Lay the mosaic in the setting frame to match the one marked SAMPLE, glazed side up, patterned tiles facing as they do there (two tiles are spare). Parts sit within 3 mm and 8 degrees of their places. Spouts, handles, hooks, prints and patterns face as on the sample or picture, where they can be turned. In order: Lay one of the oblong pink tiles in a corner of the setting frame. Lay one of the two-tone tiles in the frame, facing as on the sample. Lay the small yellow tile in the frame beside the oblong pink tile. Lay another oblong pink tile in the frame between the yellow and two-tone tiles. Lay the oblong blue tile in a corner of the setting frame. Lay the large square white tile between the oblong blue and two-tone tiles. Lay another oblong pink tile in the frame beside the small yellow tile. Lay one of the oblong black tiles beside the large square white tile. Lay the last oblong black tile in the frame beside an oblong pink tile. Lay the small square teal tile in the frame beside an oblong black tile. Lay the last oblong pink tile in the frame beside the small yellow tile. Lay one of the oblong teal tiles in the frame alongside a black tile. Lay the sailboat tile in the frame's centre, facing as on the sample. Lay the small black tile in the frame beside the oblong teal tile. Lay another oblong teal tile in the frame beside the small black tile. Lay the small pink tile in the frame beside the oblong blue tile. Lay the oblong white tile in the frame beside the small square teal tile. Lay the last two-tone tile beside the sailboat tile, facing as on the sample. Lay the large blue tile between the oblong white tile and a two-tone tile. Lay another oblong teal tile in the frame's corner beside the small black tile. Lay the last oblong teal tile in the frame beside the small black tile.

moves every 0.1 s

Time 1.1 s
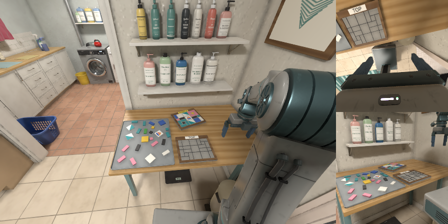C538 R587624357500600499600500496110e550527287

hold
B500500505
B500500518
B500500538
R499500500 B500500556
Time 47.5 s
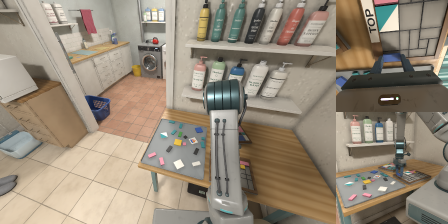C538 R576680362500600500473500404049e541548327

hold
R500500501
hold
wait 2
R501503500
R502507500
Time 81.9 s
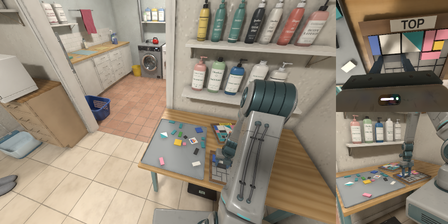C538 R583683350500600500596500473059e564544318

R500500500
hold
hold
hold
R500493500
R499486501500499500507
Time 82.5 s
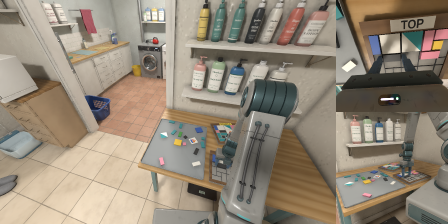C538 R583682350500600500596500473055e563544318

R493482505500494500500
R486485511500487500500
R477489519500479500500
R471492524500472500500
R468495527500466500500
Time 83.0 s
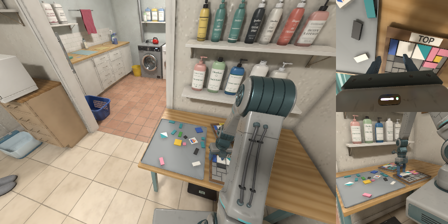C538 R573675358500600500600500506062e558541315

R467498527500463500500
R467500527500462500500
R468502526500462500500
R470505525500463500500
R473507523500464500500
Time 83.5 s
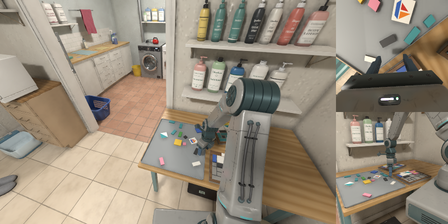C538 R557676371500600500575500567062e555544321

R477509518500469500500
R483509513500475500500
R490508508500484500500
R495506505500491500500
R498504502
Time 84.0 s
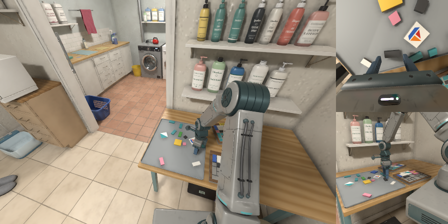C538 R550680376500600500549500587062e555549327

hold
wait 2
R500500500
R500500500500499500500
hold
hold
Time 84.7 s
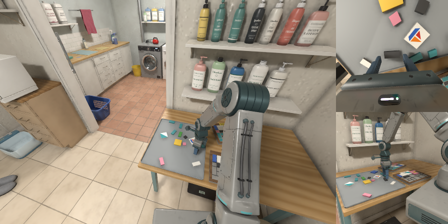C538 R550681376500600500548500588062e555549327

R499505500500501500500
R499510500
R499513500
R500511500
R500507501
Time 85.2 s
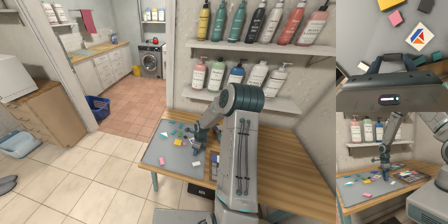C538 R550685376500600500549500587062e555552330

R500504500
hold
hold
hold
R500500500500500500484
hold
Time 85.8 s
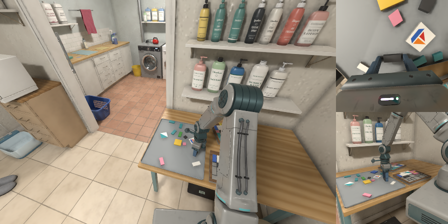C538 R550686376500600500549500587057e555552330

hold
hold
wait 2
R500492500
R502484499500501500500
R510480493500505500500
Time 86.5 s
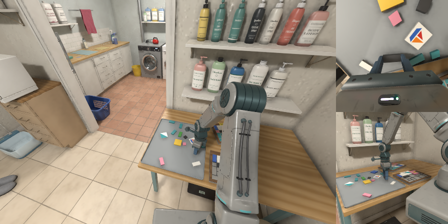C538 R551682376500600500550500587049e555551328

R520481486500511500500
R532484477500518501500
R540487471500523501500
R545492468500528500500
R545494468500530500500
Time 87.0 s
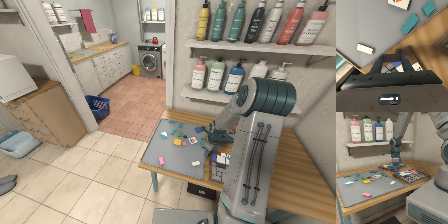C538 R569675363500600500578500562049e561543318

R545497468500531500500
R546498467500531500500
R545500468499531500500
R545501468499531500500
R544503469500531500500
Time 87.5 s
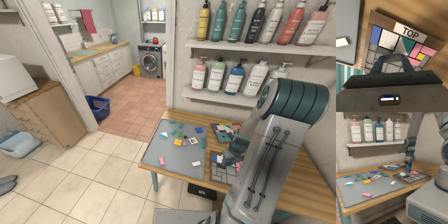C538 R591675347500600500599500512049e569540310

R542505470500531500500
R535507475500527500500
R528508480500521499500
R519508486500513499500
R512507492500507500500
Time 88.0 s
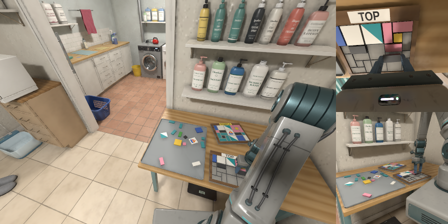C538 R606679337500600500597500475049e577542307

R506505496500503500500
hold
R500501499
hold
hold
hold
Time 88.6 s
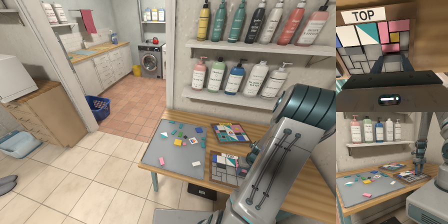C538 R607680336500600500596500473049e578542308

hold
R499503501
R498507501500499500500
R499509501
R500507500
R500505500
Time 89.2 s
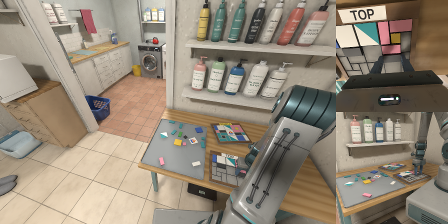C538 R607683336500600500597500474049e580544309

hold
hold
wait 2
R500501500500500500510
R500500500500500500506
hold
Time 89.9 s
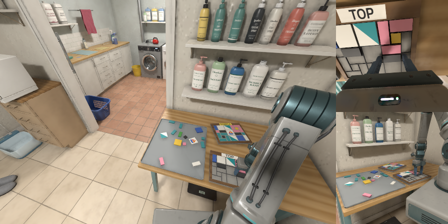C538 R607683336500600500597500474059e580545310

hold
R500500500
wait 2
R500493500
R499486502500500500478
R493483511500504500500
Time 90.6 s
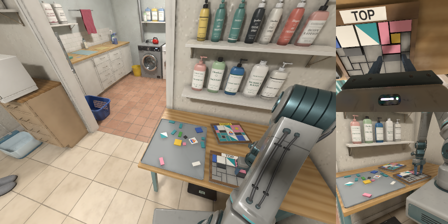C538 R606681336500600500597500474044e578543308

R486486523500510500500
R479489536499516500500
R475492543500522501500
R473495547500526500500
R473497547500528500500
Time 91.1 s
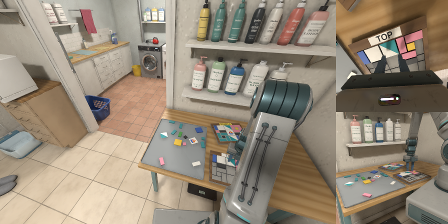C538 R597675354500600500584500446033e566543316

R472498548500528500500
R472499547500529501500
R472500547501529501500
R472502547501529500500
R472503547500528500500
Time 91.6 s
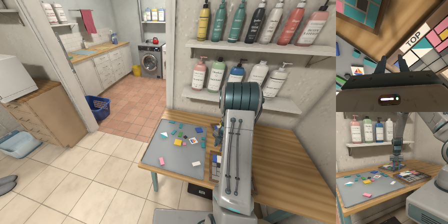C538 R582675378500600500548500412033e551550329

R473504547500528500500
R475505545500529500500
R477506541500528500500
R480508533500524500500
R485508525501519500500
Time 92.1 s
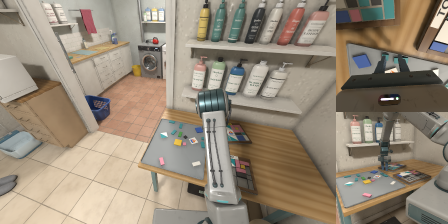C538 R570678399500600499502499400033e538563340

R490508516501513501500
R495506510501508500500
R499504504
hold
hold
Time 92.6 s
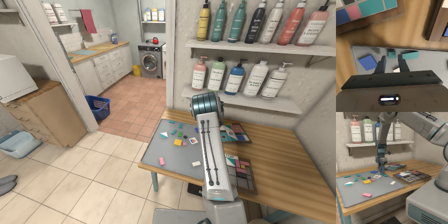C538 R568681404500600500488500401033e536567343

R500500500
hold
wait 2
R501505500500501500500
R501510500500503501500
R501512500
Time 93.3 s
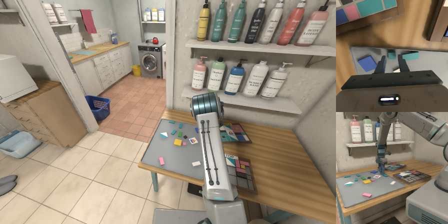C538 R568683404500600500487500401033e536568343

R500511500500501500500e497508504
R500507499
R499504500
hold
R500500500500500500486
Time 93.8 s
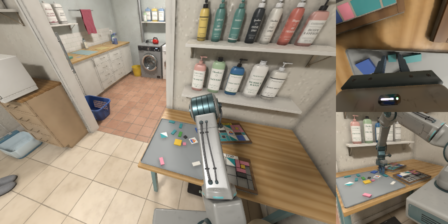C538 R568686404500600500486500401033e535570345

hold
hold
hold
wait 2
R500492500
R501485498
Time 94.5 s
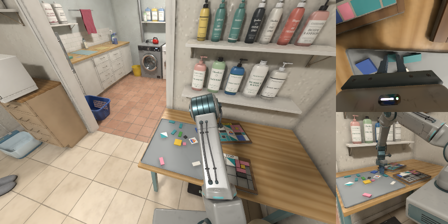C538 R568685404500600500486500401022e535569344

R507480489500501500500
R516482478
R525485466500502500500
R531488457500502500500
R533491453500502500500
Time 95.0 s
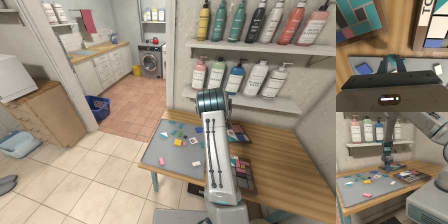C538 R576677391500600500483500401022e540559337

R533494452500502500500
R533496452499503500500
R533497452499503500500
R534498453
R533500452500502500500
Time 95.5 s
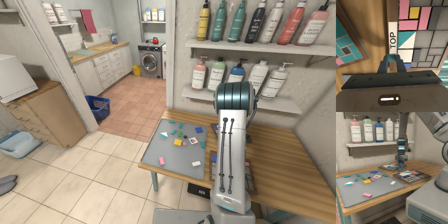C538 R593674367500600500480500402022e551549328

R534501452500503500500
R533502452500503500500
R533504453499503500500
R531505456
R526506463500502499500
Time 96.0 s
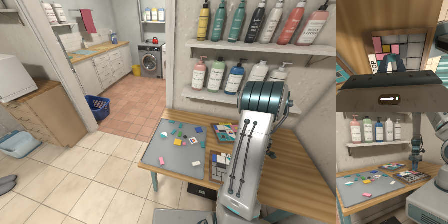C538 R610676343499600500475500403022e564545320

R521507470500502499500
R514507480
R509507487
R504505494
R502503497
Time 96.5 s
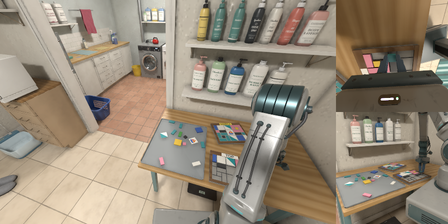C538 R616679334500600500473500404022e572546317

hold
hold
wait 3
R499504500
R499507499500501500500
R499509499
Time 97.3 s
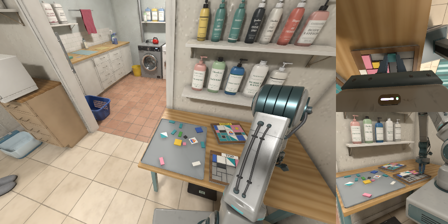C538 R616681333500600500473500404022e572547318

R499507500
R499505500
R500503500
hold
hold
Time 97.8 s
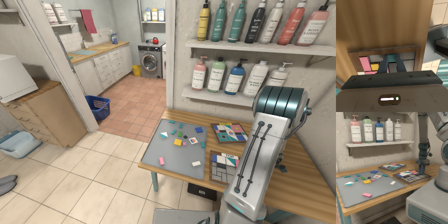C538 R616683333500600500473500404022e574548319

hold
R500500500500500500506
hold
hold
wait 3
R500492500
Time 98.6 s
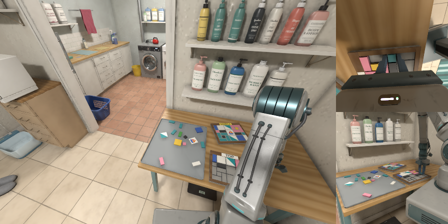C538 R616683333500600500473500404028e574548319

R498485500500499500507
R487484503500496500500
R473488506500491500500
R458492509500484500500
R450493510500479500500
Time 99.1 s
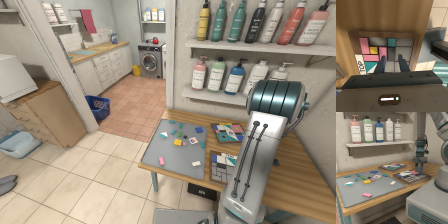C538 R604676336500600500489500401035e566542315

R446495511500476500500
R445496512500474500500
R445497512500473500500
R445497511500472500500
R445498511499472500500
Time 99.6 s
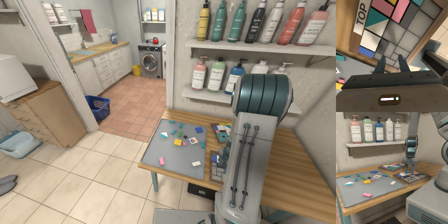C538 R576675341500600500535500406035e552537312

R445499511500473500500
R445499512500473501500
R445499511500473501500
R446499511500473500500
R445500511500473500500
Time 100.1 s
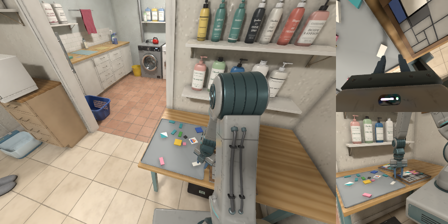C538 R549674347501600500574500433035e539536310

R445501511500472500500
R446501511500472501500
R446502512500473501500
R446502512500473500500
R445503511500473500500
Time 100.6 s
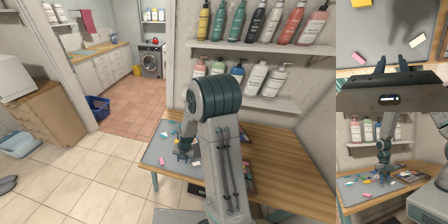C538 R521675353500600500597500476035e527538312

R445503511500473500500
R449505510500473500500
R453506510500473500500
R461506508500477501500
R470506506500482501500
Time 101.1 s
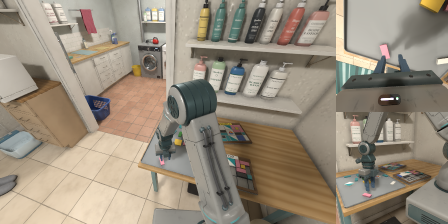C538 R498678357500600500598500520035e516543315

R481506504500488500500
R488505502500493500500
R495503501
R499501501
hold
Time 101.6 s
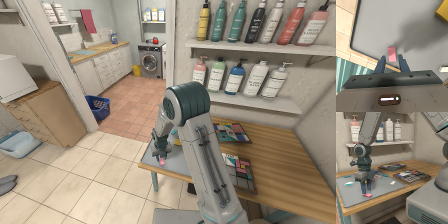C538 R493680358500600500596500529035e513546317

hold
hold
R500505500
R500510500
R500513500
R501511500
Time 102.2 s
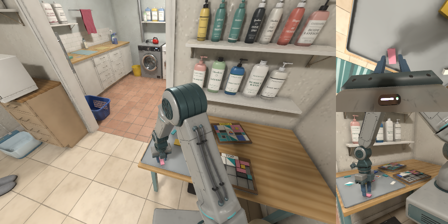C538 R493683358500600500596500529035e513548319

R501507501
R500504501
hold
R500500499
R500500499501500500484
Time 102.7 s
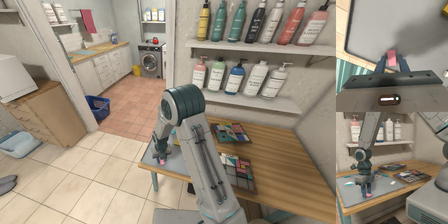C538 R493685359500600500596500529035e512549321

hold
R500500500
hold
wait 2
R500492500
R502484500
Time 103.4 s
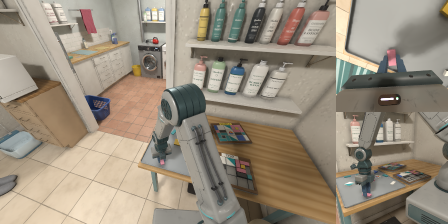C538 R493683359500600501596500529022e512548320

R513481498500501500500
R527484497499502500500
R541488495499504500500
R550490494500505500500
R555492493500507500500
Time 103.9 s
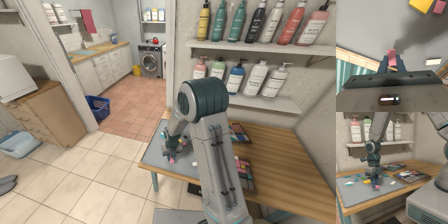C538 R511676356500600500597500523022e522541315

R556494493500507500500
R555496493500507500500
R555496493500507500500
R555497493500507500500
R556497493500508499500
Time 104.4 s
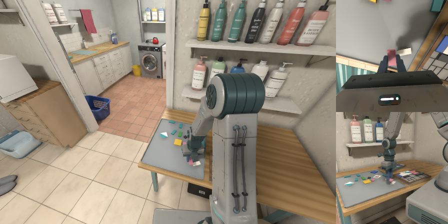C538 R538674353499600500599501510022e538537313

R555498493500508499500
R555498493500507500500
R555499493500507500500
R556500493500507500500
R555500493500507499500
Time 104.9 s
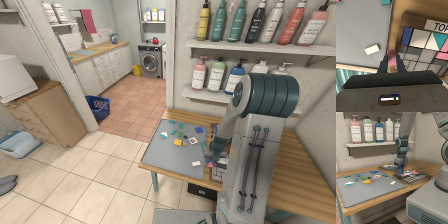C538 R567674350499600500600501497022e553537311

R555500493500507499500
R555501493500507500500
R556502493499508500500
R556502493500508500500
R554503493500507499500
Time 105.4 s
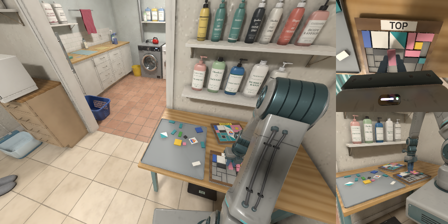C538 R594674346499600500599501484022e568539309

R553504493500507499500
R551505494500507500500
R543506495500506500500
R534506495500505500500
R523505497500503499500
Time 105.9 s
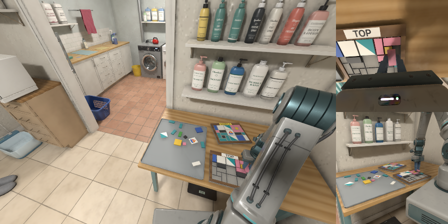C538 R616677343499600500597501474022e581545309

R515505498
R508504499
hold
R501501500
hold
R500500500500501500500
